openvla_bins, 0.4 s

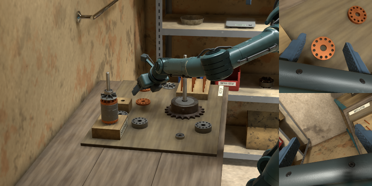R 481 -401 1985, 2 93 38, -45 35 -82, 110. L 16 -12 1862, -37 41 83, 85 -21 49, 74. Base. Camera 1579, -2 -93 -38

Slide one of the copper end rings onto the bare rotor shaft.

128 128 128 128 128 128 255 127 140 137 128 128 128 173 128 128 128
